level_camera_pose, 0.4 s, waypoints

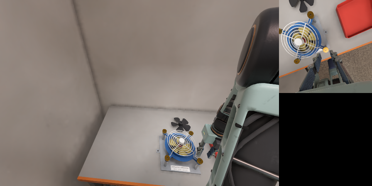R 330 587 293, 0 100 -1, 98 0 -22, 37. Base. Camera 1574, 0 59 81, 100 0 0
R583647323500600499598500478037 B500500500

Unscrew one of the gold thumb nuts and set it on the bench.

R582649323500600499589500454037
